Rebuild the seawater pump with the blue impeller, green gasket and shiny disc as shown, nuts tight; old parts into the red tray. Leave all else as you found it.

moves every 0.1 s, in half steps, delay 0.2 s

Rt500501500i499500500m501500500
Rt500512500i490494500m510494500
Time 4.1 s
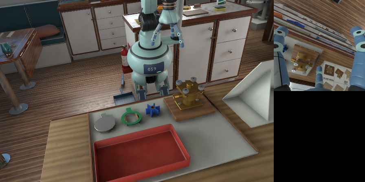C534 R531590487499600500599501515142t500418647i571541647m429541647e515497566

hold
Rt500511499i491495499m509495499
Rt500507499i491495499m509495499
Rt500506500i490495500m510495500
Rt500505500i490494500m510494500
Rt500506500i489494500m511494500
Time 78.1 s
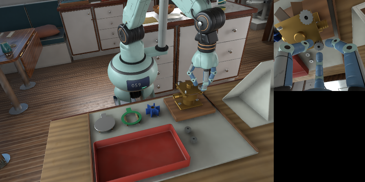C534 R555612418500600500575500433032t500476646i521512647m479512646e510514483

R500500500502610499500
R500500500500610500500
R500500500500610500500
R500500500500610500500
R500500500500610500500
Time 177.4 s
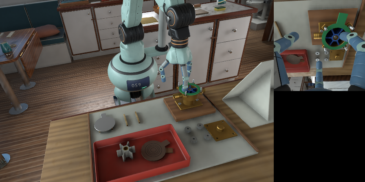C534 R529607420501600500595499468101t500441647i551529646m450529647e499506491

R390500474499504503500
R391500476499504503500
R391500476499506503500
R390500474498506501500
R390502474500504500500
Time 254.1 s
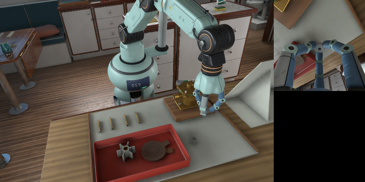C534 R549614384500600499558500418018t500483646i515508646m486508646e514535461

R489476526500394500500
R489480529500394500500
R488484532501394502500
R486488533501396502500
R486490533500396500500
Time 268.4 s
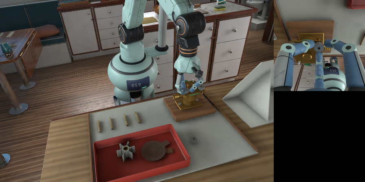C534 R538612413500600500402500520028t500479646i519510646m480511646e504512483

R500500500499384498500t500498501
R500500500500386500500
R500500500500386500500
R500500500499386498500
R500500500499386498500
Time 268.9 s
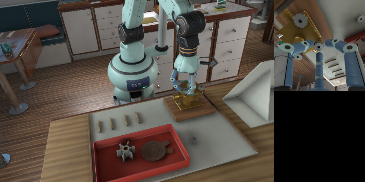C534 R538612413500600500435500424032t500476646i521512646m479512646e504512483

R500500500500386500500
R500500500500386500500
R500500500500386500500
R500500500500384500500
R500500500499384498500
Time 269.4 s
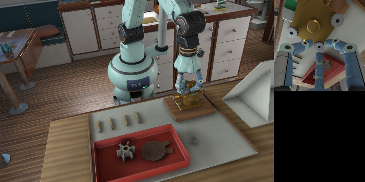C534 R538612413500600500525500403032t500476647i521512646m479512646e504512483

R500500500499386498500
R500500500498386501500
R500500500498386501500
R500500500500388500500
R500500500500388500500
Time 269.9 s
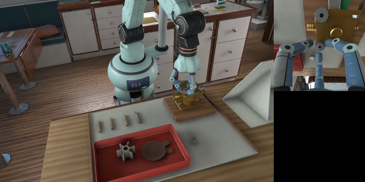C534 R538612413500600500599500487032t500476647i521512646m479512646e504511483

R500500500500386500500
R500502500499386498500
R500504500499386498500
R500506500500388500500
R500508500498400501500
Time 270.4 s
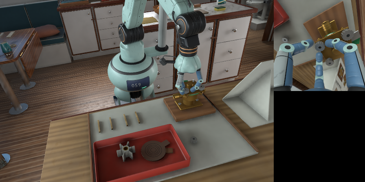C534 R538612413500600500560500580032t500476647i521512646m479512646e504512483

R500506500500418500500
R500502500500454500500
R500502500500484500500
hold
hold
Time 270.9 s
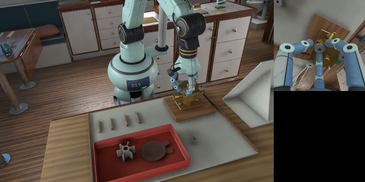C534 R538614413500600500484500599032t500476647i521512646m479512646e504512482

Rt500506500i496498500m505498500
R500500500499502498500t500503500i499500500m501500500
R500500500500504500500t500506498i493496498m507496498
R500498500500506500500t500505500i496498500m504498500
R500500500500512500500
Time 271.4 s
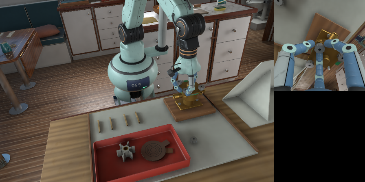C534 R538614413500600500484500599027t500479647i519511646m481511646e504512482

R500500500500522500500t500503501i502501501m498501501
R500500500500544500500t500502499i497498499m504497498
R500502500500568500500t500507496i490495495m511493494
R500500500500590500500t500512493i484491491m517490490
R500500500501604502500t500513493i483491491
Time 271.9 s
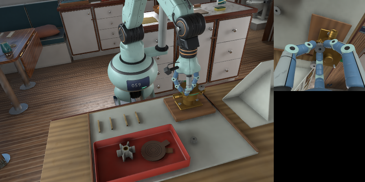C534 R538614413500600500510500599021t500483647i517509646m483510646e504512482

R500500500501612502500m515491492
R500498500500614500500
R500498500500612500500
R500498500500614500500
R500498500500612500500
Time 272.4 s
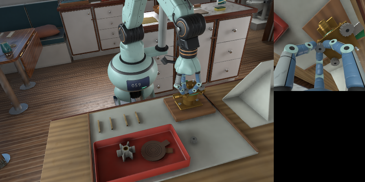C534 R538614413500600500583500555018t500485646i516508646m486509645e504512482

R500498500500612500500
R502498499500614500500
R502498499500612500500i483492491m513492493
R502498499500612500500
R501498497500614500500
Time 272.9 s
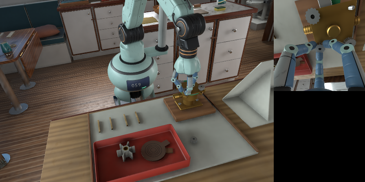C534 R538614413500600500589500454018t500484646i516508646m486508645e504512482

R501498497500614500500
R501498497500614500500
R501498497500612500500
R501498497500612500500
R501498497500612500500
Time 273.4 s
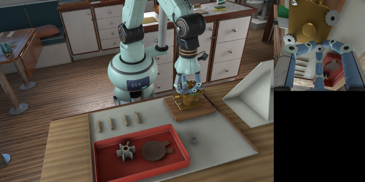C534 R538614414499600500494500400018t500483646i516507646m486508645e504512482

R500498496500612500500
R498498496500614500500
R498498496500612500500
R498498496500614500500
R498498496500614500500
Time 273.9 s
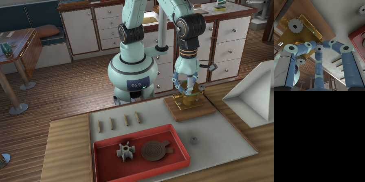C534 R538614414500600501410500456018t500483646i515507646m485507646e504512482

R498498496500614500500
R498498496501610502500t500514493i486492492m515494493
R499498498501598502500
R497498499498580501500
R497498499498546501500
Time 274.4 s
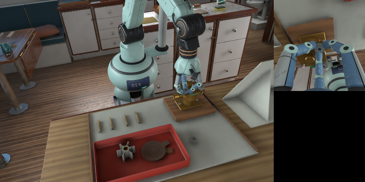C534 R538614413500600501416500555018t500484646i515508646m485508646e504512482

R497498499500516500500
Ri485491491
hold
Rt500510495i489493494m511495494
Rt500503498i496498498m504498498
Rt500499500i501501500m499501500
Rt500497500i503502500m497502500
R497496499t500495500i504502500m496502500
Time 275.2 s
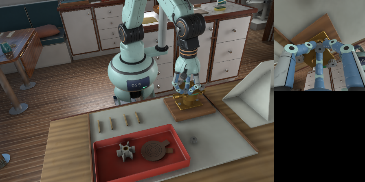C534 R538614413500600500436500577019t500483646i516508646m484509646e504512482

R497486499t500492500i506504500m494504500
R501476497
R501472486500496500500m497502500
R500472468500490500500t500499500
R500482445500472500500
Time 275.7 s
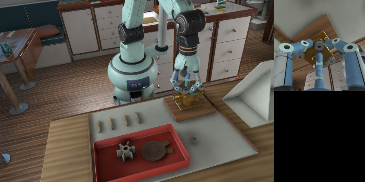C534 R538610413500600500435500576035t500475646i522512646m478513646e503511483

R501496427500448500500
R504508416500422500500
R503516411498404501500
R502532417497396499500
R500548425499392498500
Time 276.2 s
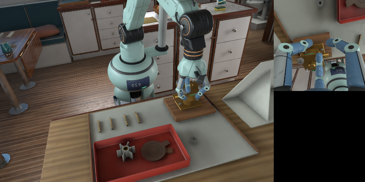C534 R538608395500600501408500539036t500474646i523513646m477513646e506519473

R499564436499392498500
R501574447497400499500
R503574460497420499500
R501570470497444499500
R499554482497468499500
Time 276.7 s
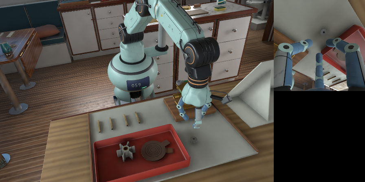C534 R538623377500600501415500448036t500474646i523513646m477513646e510538457

R499536494
R500516500500498500500
R500504500
hold
hold
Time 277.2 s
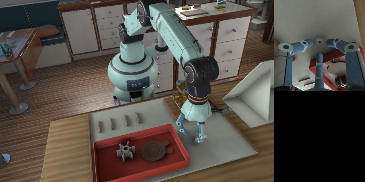C534 R538633374500600500427500431036t500474646i523513646m477513646e511546452

R500508500
R502518499499498498500
R502526499
R500530500
R500526500
R500516500
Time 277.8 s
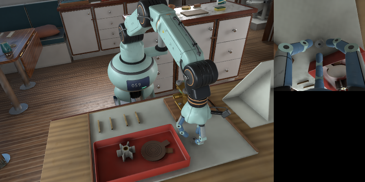C534 R539637374501600500428500431036t500474646i523513646m477513646e511547451

R501508502
hold
R500500500
hold
Rt500505500i496498500m505498500
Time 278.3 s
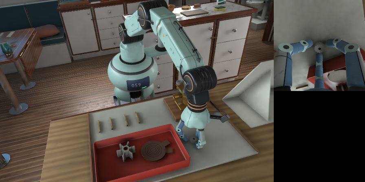C534 R539641374501600500428500431036t500474646i523513646m477513646e511549451

R500500500498498501500t500511500i491495500m510495500
Rt500511500m510494500
R500500500500500500500t500504500i496498500m501499499
Rt500503498i495498497m505497497
Rt500507496i490494494m511494494
R500498500t500509496i489493494m513493494
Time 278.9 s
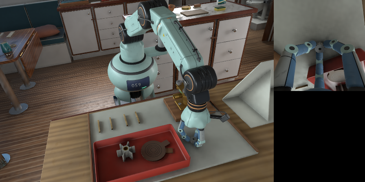C534 R539641374500600499428500430021t500482647i517510647m484509647e511548451

R500488500i490494495
R500472500
R502450504500498500500t500508496i489495495
R503432510500490500500m512493494
R504426520500462500500i488494495
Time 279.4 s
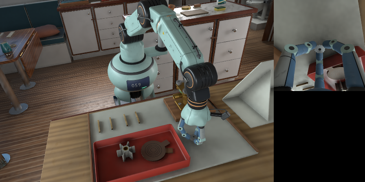C534 R539637374500600499428500430018t500484646i516508645m485509646e511547451

R505428529501434502500t500508496i488494494m512492493
R505436529500414500500t500509495i487494493m513492492
R505446529500402500500t500511494i485493492m515491491
R505454529500398500500m516491491
R508460530501396502500
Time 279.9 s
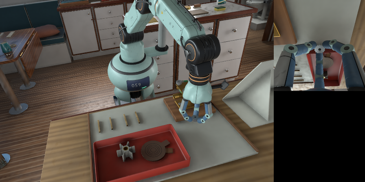C534 R540618380501600499474499403018t500484645i515508645m485508646e510536458

R507466533501396502500t500511495
R507470537500396500500
R508476539500396500500
R508480544500396500500
R509486545500396500500
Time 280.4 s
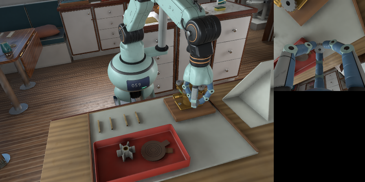C534 R542609390500600499565499424018t500484645i515508645m485509646e509526466

R509490545500398500500
R509494545500396500500
R509498545500396500500
R510500547500396500500
R510500547500396500500
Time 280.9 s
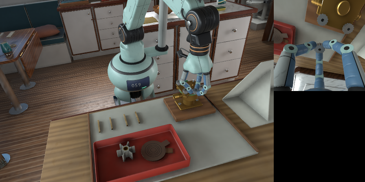C534 R544606402501600499599499512018t500484645i515508645m485509646e507518475

R508498548498396501500
R508500548498396501500
R508500548501396502500
R509498550500396500500
R513498557500404500500
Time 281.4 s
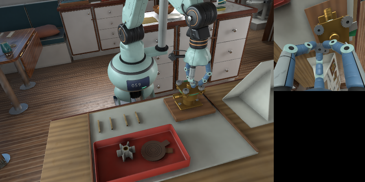C534 R547606415500600499546501589018t500484645i515508645m485509646e506512483

R512500564500412500500
R512502562500434500500
R510506556500458500500
R508514535502480499500
R504518516
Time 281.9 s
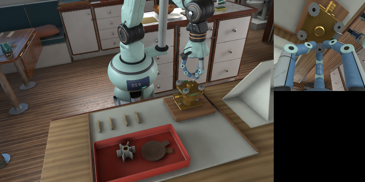C534 R550606430500600499471501596018t500484645i515508645m485509646e504506493

R500514504
R501504502500500500500
R500500500
hold
hold
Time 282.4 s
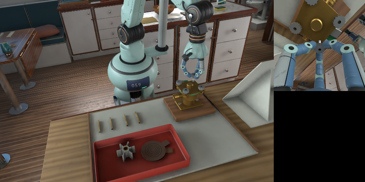C534 R551609434500600500465501594018t500484645i515508645m485509646e504506494

hold
R498500496501500502500
R495502496
R497504495
R499506498
R500510500
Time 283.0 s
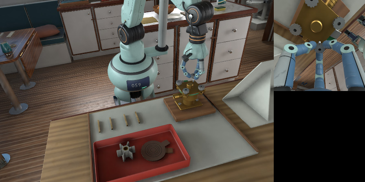C534 R550610433500600500465500594018t500484645i515508645m485509646e504506494

R500512500
R500514500
R500514500500506500500
R500512500501534502500
R500512500501566502500
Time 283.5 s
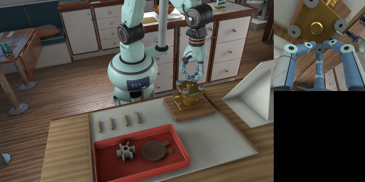C534 R550612433500600500466500594017t500484645i515508645m485508645e505507493

R500512500500592500500i484494492m514490492
R500510500500606500500
R500510500501614502500i482496492m512489494
R500510500501616502500
R502510499501616502500
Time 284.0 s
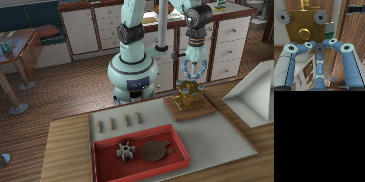C534 R550612433500600500538500593017t500484645i517507645m487509644e505507493

R501508497501616502500m515488491
R499502498500614500500
R501500497500614500500i483492491
R501498497500616500500
R500498496498614501500
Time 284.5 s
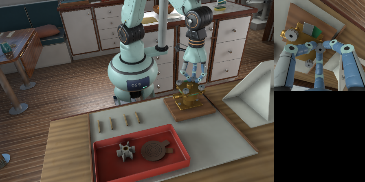C534 R550614434500600500599500511018t500485645i515509646m485509646e505507492

R500500496499614503500
R500500496500614500500m514490492
R500498496500616500500
R498498496500616500500
R497500495500616500500
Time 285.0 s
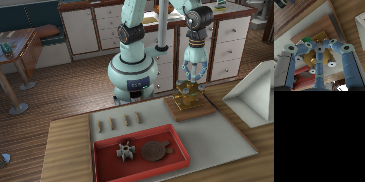C534 R550614434500600500558500419018t500483646i516507646m486508646e505507492

R497498495500616500500i482496491
R498498496498614501500
R498500496498616501500
R498498496500614500500
R497498495500614500500
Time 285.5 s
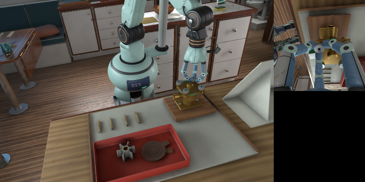C534 R550614434500600500456500410018t500483646i515507645m485507646e505507492

R496500497501616502500t500513494i485496492m515492491
R496498497499616503500
R496498497498616501500
R496498497498612501500
R496498497500600500500i487495493m518492490
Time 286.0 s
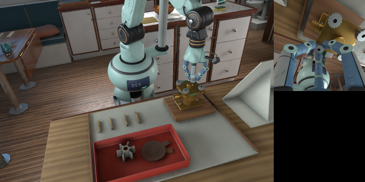C534 R550614434499600501400499496018t500483646i514508645m484507646e505507492

R498498496500582500500
R497498499500550500500
hold
hold
hold
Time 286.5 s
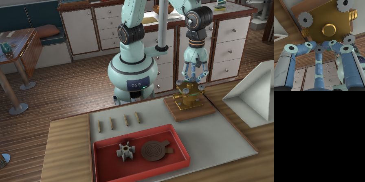C534 R550614433500600500421500561018t500484646i513508645m484508646e505507492

R497498499499498503500t500506498i493497497m510496496
R497498499499492503500t500501500i499500500m501500500
R497496499500466500500t500498500i502501500m498501500
R497494499500436500500t500496500i504502500m497502500
R497492499500410500500t500496499m497503499
R500492500500396500500
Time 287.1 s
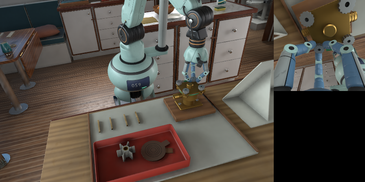C534 R550613433500600500415500553021t500482646i514509646m482508647e505507492

R500494500500390500500i502501500
R500496500502390499500t500498500i502501500m499501500
R500498500502390499500t500498501i502501501m500501501
R500500500499390498500i502501501m500501500
R500500500499388498500
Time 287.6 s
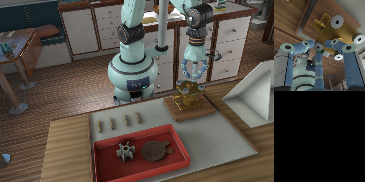C534 R550612433499600500404499472029t500478645i518511646m479510646e505507493

R500500500500390500500i501500500
R500500500500390500500i501500500m500501500
R500500500502390499500
R500500500502390499500
R500500500500390500500
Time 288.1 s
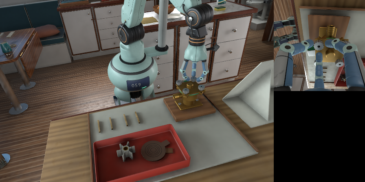C534 R550612433499600500486500401032t500476646i520512646m479512646e505506493

R500500500499388498500
R500500500500390500500
R500500500500392500500
R500500500500390500500
R500498500500390500500
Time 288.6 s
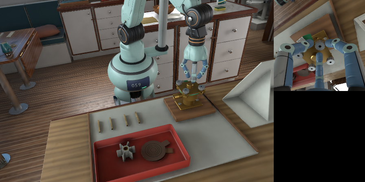C534 R550612433500600500577500437032t500476646i521512646m479512646e505506493

R500498500500390500500
R500500500500390500500
R500500500500390500500
R500500500502388499500
R500502500502390499500
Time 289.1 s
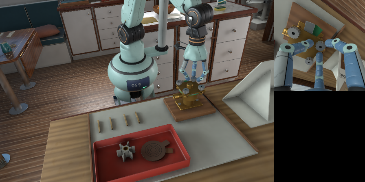C534 R550611433499600500597501524032t500476646i521512646m479512646e505506493

R500506500499390498500
R500508500499392498500
R500506500500402500500
R500506500500422500500
R500504500500454500500
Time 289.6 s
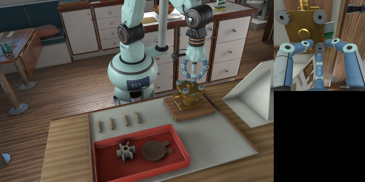C534 R550612433500600500519500598032t500476646i521512646m479512646e505507493

R500502500500484500500
hold
hold
Rt500506500i495497500m505497500
R500500500500502500500t500503500i499499500m501499500
R500500500500504500500t500506498i493496497m507496497
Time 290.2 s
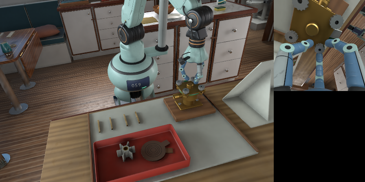C534 R550613433499600500482500598032t500476646i521512646m479512646e505507492

R500500500500506500500t500505500i496498500m504498500
R500500500500512500500m501500501
R498498501500522500500i501501501m498501501
R498500501500546500500t500502499i496498498m505497498
R500500500500572500500t500507496i490494494m512492493
